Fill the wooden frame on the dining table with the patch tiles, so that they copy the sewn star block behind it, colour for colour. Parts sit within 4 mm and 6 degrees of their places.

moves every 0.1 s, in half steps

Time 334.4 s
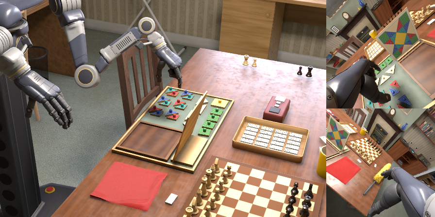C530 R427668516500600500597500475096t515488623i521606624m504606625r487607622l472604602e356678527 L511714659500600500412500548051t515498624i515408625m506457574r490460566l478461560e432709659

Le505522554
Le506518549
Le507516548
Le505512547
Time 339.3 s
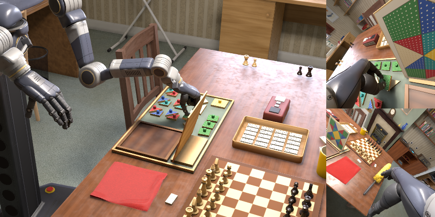C530 R427668516500600500597500475096t515488623i521606624m504606625r487607622l472604602e356678527 L532740645501600500403501474000t515464624i516441626m506456566r490458559l479459553e436711667

L439502414
L440500413500498500500
L443500412
L445498409
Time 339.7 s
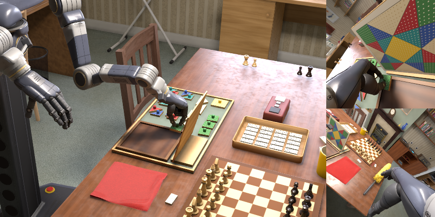C530 R427668516500600500597500475096t515488623i521606624m504606625r487607622l472604602e356678527 L517740623501600500404501473000t515464624i516441626m506456566r490458559l479459553e431711663

L448498408
L449500409e494480455
L454498413
L458498422499500502500
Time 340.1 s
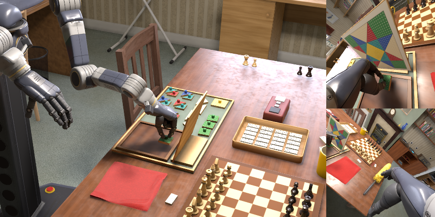C530 R427668516500600500597500475096t515488623i521606624m504606625r487607622l472604602e356678527 L507740603501600500404501473000t515464624i516441626m506456566r490458559l479459553e429707655

L468504443
L481510464
L491518485
L497522498
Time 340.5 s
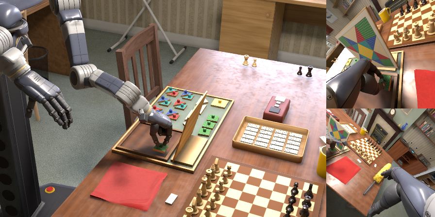C530 R427668516500600500597500475096t515488623i521606624m504606625r487607622l472604602e356678527 L504742596500600500404500473000t515464624i516441626m506456566r490458559l479459553e429705650

L498516503
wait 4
L501498503
hold
hold
hold
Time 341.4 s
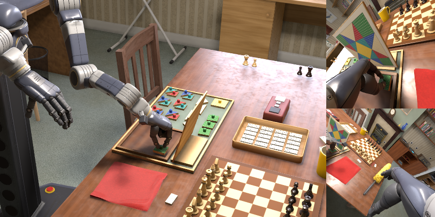C530 R427668516500600500597500475096t515488623i521606624m504606625r487607622l472604602e356678527 L504745596500600500404500473000t515464624i516441626m506456566r490458559l479459553e429705651

L499498502503500499500
L501498498507498500500
L503502499506498502500
L502508501503498502500
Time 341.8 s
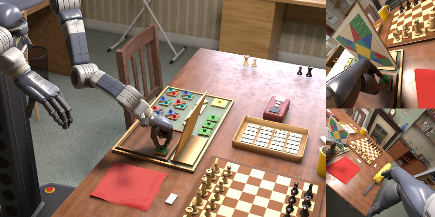C530 R427668516500600500597500475096t515488623i521606624m504606625r487607622l472604602e356678527 L504745596500600504404501472000t515464624i516441626m506456566r490458559l479459553e430703649

L499510502
L499508502
L500508500
L500506500
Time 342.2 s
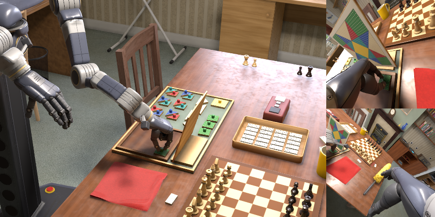C530 R427668516500600500597500475096t515488623i521606624m504606625r487607622l472604602e356678527 L504747595499600504404500472000t515464624i516441626m506456566r490458559l479459553e431703649

hold
hold
L499500502
L498500499500504500500
L498498499500506500500
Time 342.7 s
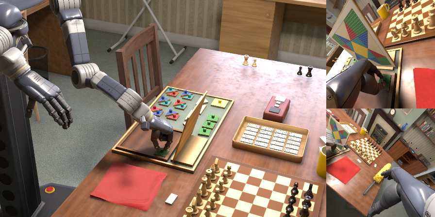C530 R427668516500600500597500475096t515488623i521606624m504606625r487607622l472604602e356678527 L504748595499600504404500473000t515464624i516441626m506456566r490458559l479459553e431703649

L499500502
hold
hold
Lt502494499
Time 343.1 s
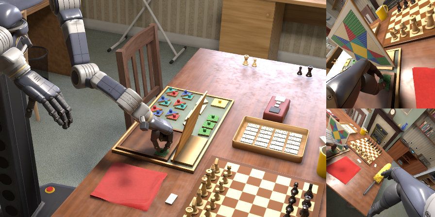C530 R427668516500600500597500475096t515488623i521606624m504606625r487607622l472604602e356678527 L504748595499600504403500474000t515464624i516441625m506456566r490458559l479459553e431703649

L499502502t500498499i500503499
L499500502t499500500i500499500
Lt500501500i500498500
L498496503t500503500i500497500
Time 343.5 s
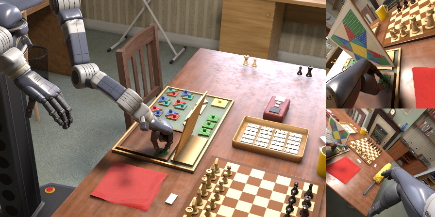C530 R427668516500600500597500475096t515488623i521606624m504606625r487607622l472604602e356678527 L504748595499600504403500474003t515466625i516440625m506456566r490458559l479459553e431703649

L498494503t500504500i499496500
L499482502t500506500i499494500m500500502r500500502l500500502
L499470504t500505500l500501504
L505476515498500499500m500500502l500501503
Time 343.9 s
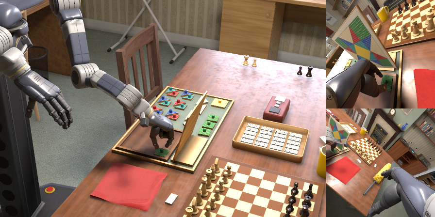C530 R427668516500600500597500475096t515488623i521606624m504606625r487607622l472604602e356678527 L505744595499600504403500474011t515471625i515434625m507456567r490459561l478460556e431703649

L511490531m500500502r500500502
L520496556t500501500m500500502r500500502l500500502
L529498576m500500502
L536500588498502499500m500500502r500500502
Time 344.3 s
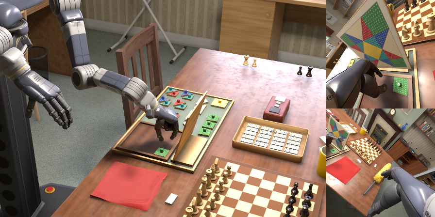C530 R427668516500600500597500475096t515488623i521606624m504606625r487607622l472604602e356678527 L510743608500600503403500474013t515472624i515433625m507456570r490459563l478460558e430707655

L538500595m500500502r500500502l501500501
L542498597m500500502
L546498595498500499500m500500502r500500502
L550500592m500500502r500501501l500501501
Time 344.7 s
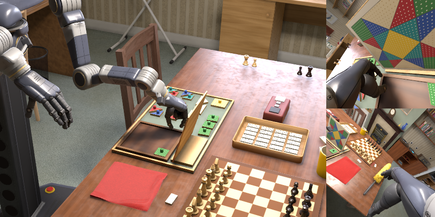C530 R427668516500600500597500475096t515488623i521606624m504606625r487607622l472604602e356678527 L520743629500600502403501475013t515473624i515433625m507457572r490459565l479460559e430711664

L552500592m500500502
L557498588498500499500m499500502r500501501
L561498583
L565498579498502499500
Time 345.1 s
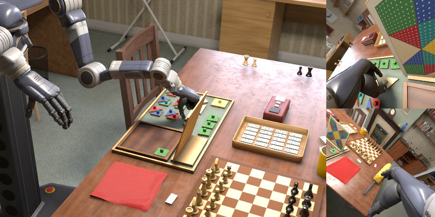C530 R427668516500600500597500475096t515488623i521606624m504606625r487607622l472604602e356678527 L533743647500600501403500475012t515473624i515433626m506457574r490460566l478461559e435712668

L574498573
L583498559
L587500545498500499500e568460492
L577508524
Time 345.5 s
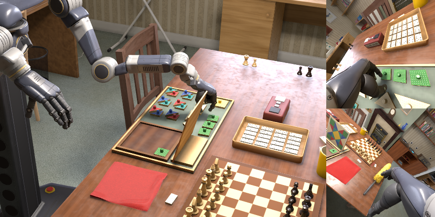C530 R427668516500600500597500475096t515488623i521606624m504606625r487607622l472604602e356678527 L551744659500600500403500476013t515473624i515433626m506457574r490460566l478461559e447705668

L558514507
L531510501
hold
L498498499
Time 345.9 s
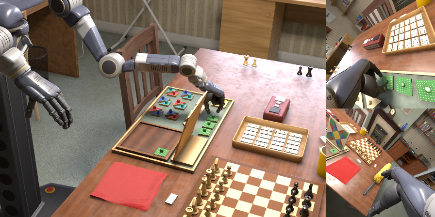C530 R427668516500600500597500475096t515488623i521606624m504606625r487607622l472604602e356678527 L557746659500600500403500476013t515473624i515433626m506457574r490460566l478461559e454700668

hold
L500502500t500496500i500505500
L500512500t500495500
L500520500t500495500i500506500
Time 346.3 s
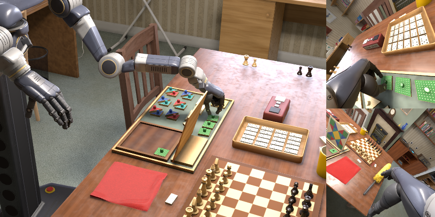C530 R427668516500600500597500475096t515488623i521606624m504606625r487607622l472604602e356678527 L557747659500600500403501476007t515469624i515437626m506457574r490460566l478461559e454700668

L498520499t500495500i501506500
L499514502t500496500i501506500
L499508502t500496500i501506500
Lt500499499i500502499
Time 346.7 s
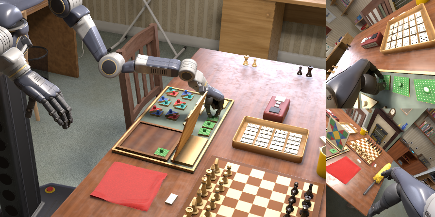C530 R427668516500600500597500475096t515488623i521606624m504606625r487607622l472604602e356678527 L557750659500600500403501476002t515466625i516442626m506457574r490460566l478461559e454700668

Lt500495498i500506498m500500499r500500499l501500499
Lt500494498m501500497r500500497l501500497
Li501506498
Li500502499m500500497r500500497
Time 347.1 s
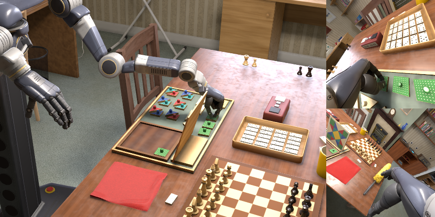C530 R427668516500600500597500475096t515488623i521606624m504606625r487607622l472604602e356678527 L557750659500600500403500476000t515461623i517448624m507457571r490460563l479461557e454701668

Lt500501501i500500501m500500503r500500502l500500502
Lt500499501r500500503l500500503
Li500501501
Lt500497500i500503500
Lt500496500
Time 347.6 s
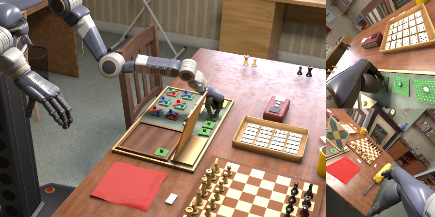C530 R427668516500600500597500475096t515488623i521606624m504606625r487607622l472604602e356678527 L557750659500600500403500476000t515461624i516447626m506457574r490460566l479461560e454701668

Lt500498499
Lt500493498i501507498m500500497r500500498l500500498
Lt500493498i501508498l501500498
L499492502t500496499i501504499r500500498
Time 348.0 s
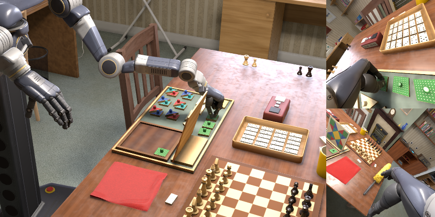C530 R427668516500600500597500475096t515488623i521606624m504606625r487607622l472604602e356678527 L557750659500600500403500476000t515460624i517449626m506457573r490460565l479461559e454701668

L499482502t500504500i499493501m500500501r500499500l501500500
L499478502t500511500i499489500m500500502r500500502l500500502
L499480502t500513500i498487500
L499486502t500510500i498486500
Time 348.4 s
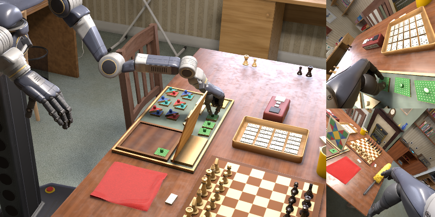C530 R427668516500600500597500475096t515488623i521606624m504606625r487607622l472604602e356678527 L557747659501600500403501476001t515466624i516443627m506457573r490460565l479461559e454700668

Li499493499m500500501
hold
hold
hold
hold
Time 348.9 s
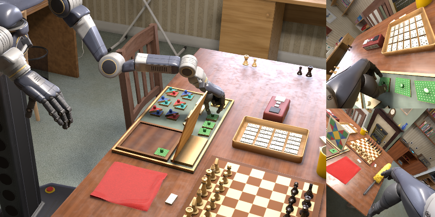C530 R427668516500600500597500475096t515488623i521606624m504606625r487607622l472604602e356678527 L557746659500600500403500476012t515473624i515434625m507457574r490460566l479461560e454700668

L496498514500510500500
L494498524500518500500
L494498520
L497500508500504500500
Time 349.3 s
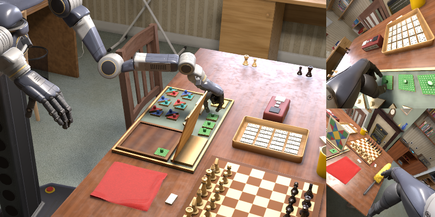C530 R427668516500600500597500475096t515488623i521606624m504606625r487607622l472604602e356678527 L557746662500600500401501484012t515473624i515434625m507457574r490460566l479461560e453702670

L499500502
hold
L499500502t500496500i500503500
L501510503t500495500i500504500
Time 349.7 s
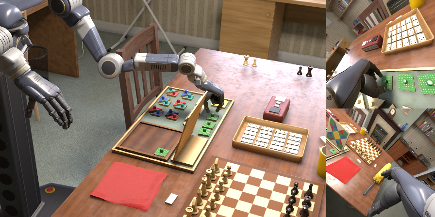C530 R427668516500600500597500475096t515488623i521606624m504606625r487607622l472604602e356678527 L557746662500600501401500485012t515472624i515435625m507457574r490460566l479461560e453702670

L502520501t500495500
L502520501t500496500i501504500
L499514502t500496500i501504500
L499506502t500496500
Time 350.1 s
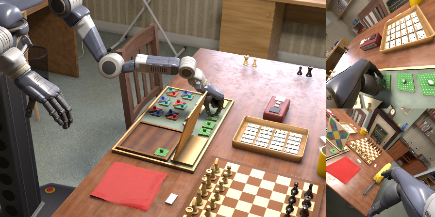C530 R427668516500600500597500475096t515488623i521606624m504606625r487607622l472604602e356678527 L557750662500600501401500485003t515466624i516440625m507457574r490460566l479461560e453702670

Lt500496500i500504500
Lt500499500i500501500
Lt500496498i500505498m500500498r500500498l500500499
Lt501494498i501506498m500500497r500500497l500500497
Lt501493498i501507498l501500497
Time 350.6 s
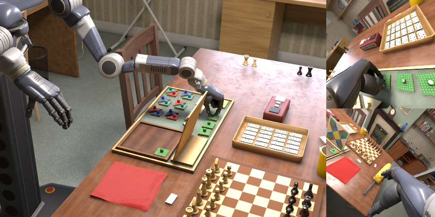C530 R427668516500600500597500475096t515488623i521606624m504606625r487607622l472604602e356678527 L557750662500600501401500485001t515465624i516442625m507456573r490460565l479461559e453702670

Lm500500497r500500497
L498486503m500500497r500500497l501499498
L494472501m500500497l500500498
L486464493m500500497r500500497l500500498
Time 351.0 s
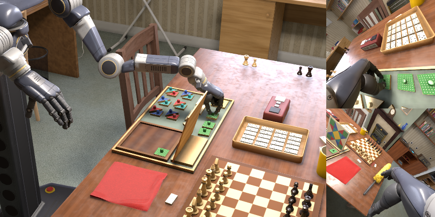C530 R427668516500600500597500475096t515488623i521606624m504606625r487607622l472604602e356678527 L557748662500600501401500485001t515465624i516442625m507456570r490460562l479460556e453702670

L472464484t500493498m500500497r500499498l500499498
L449470472
L429480458
L416490450m500499498r500499499l500499499
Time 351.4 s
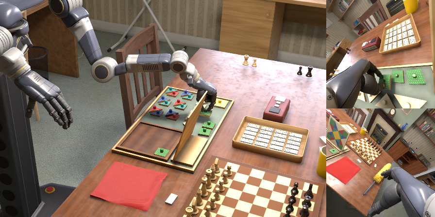C530 R427668516500600500597500475096t515488623i521606624m504606625r487607622l472604602e356678527 L549742656501600501401501485001t515465624i516442625m507456567r490459559l479459554e445706668

L410496448499502502500
L406500446
L407500444
L407500444
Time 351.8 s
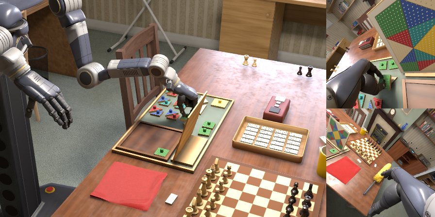C530 R427668516500600500597500475096t515488623i521606624m504606625r487607622l472604602e356678527 L527741642501600500401501486001t515465624i516442625m507455565r490459559l478459553e432713669

L407500444
L407500444500502500500
L407500444
L407500444
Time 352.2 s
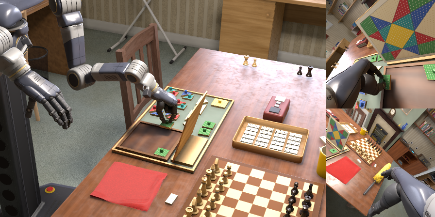C530 R427668516500600500597500475096t515488623i521606624m504606625r487607622l472604602e356678527 L507741630501600500401501486001t515465624i516442625m507455565r490459559l478459553e422716673

L407500444
L407500444499502502500
L409500445
L413500450
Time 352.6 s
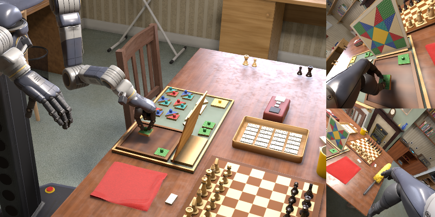C530 R427668516500600500597500475096t515488623i521606624m504606625r487607622l472604602e356678527 L487741617501600500401501487001t515465624i516442625m507455565r490459559l478459553e417718674

L423500454
L444504465
L464510479
L481518492
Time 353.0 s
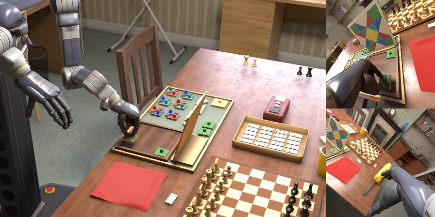C530 R427668516500600500597500475096t515488623i521606624m504606625r487607622l472604602e356678527 L474742609501600500401501487001t515465624i516442625m507455565r490459559l478459553e415717673

L493522500499502502500
L499516502
hold
hold
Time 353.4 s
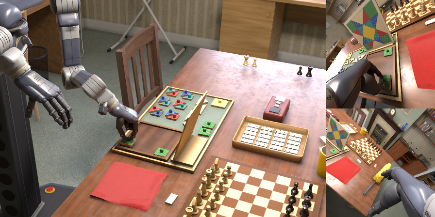C530 R427668516500600500597500475096t515488623i521606624m504606625r487607622l472604602e356678527 L473745608500600500401500488001t515465624i516442625m507455565r490459559l478459553e415718674

hold
L501498503500498500500
L501500503500494500500
L501504503
L499506502500498500500
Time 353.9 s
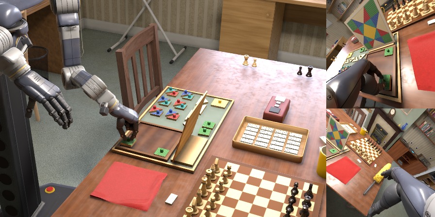C530 R427668516500600500597500475096t515488623i521606624m504606625r487607622l472604602e356678527 L474746608500600500401500485001t515465624i516442625m507455565r490459559l478459553e415718673

L499510502
L496510502t502493498
L494508501
hold
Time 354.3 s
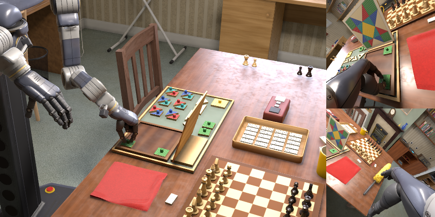C530 R427668516500600500597500475096t515488623i521606624m504606625r487607622l472604602e356678527 L473748608500600500401500485001t515465624i516442625m507455565r490459559l478459553e415718674

L499500502
hold
hold
L499500502t500496499i500504499
